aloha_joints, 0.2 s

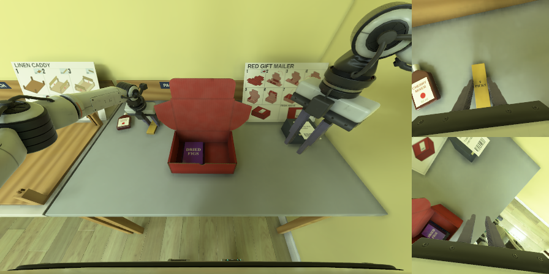R joints 115 58 -102 115 -74 94 -64, 395 -256 223, -1 0 -100, -86 -50 1, 30. L joints 84 25 -107 42 -85 53 -164, 708 286 18, 35 -2 -94, -6 -100 0, 39. Torso joints 360. Base. Head 0 48. Camera 149 0 527, 67 0 -74, 0 -100 0
[1.458, 0.432, -1.864, 0.732, -1.482, 0.925, -2.865, 0.31, 2.011, 1.017, -1.772, 2.013, -1.283, 1.636, -1.117, 0.23, 0.360, 0.000, 0.000, 0.000, -0.001, 0.838]

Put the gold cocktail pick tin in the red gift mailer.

[1.464, 0.435, -1.864, 0.740, -1.483, 0.929, -2.860, 0.27, 2.011, 1.017, -1.772, 2.014, -1.283, 1.636, -1.117, 0.23, 0.360, 0.000, 0.000, 0.000, -0.002, 0.837]
